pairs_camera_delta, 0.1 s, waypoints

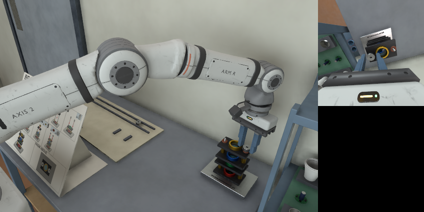R 267 119 723, -2 87 49, -60 -40 69, 31. Base. Camera 629, 0 -86 -51

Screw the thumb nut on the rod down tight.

position x=+0 y=+0 z=+0 rotation rx=+0.5 ry=-12.6 rz=-7.2 | base forward=+0 left=+0 turn_left=-0.1
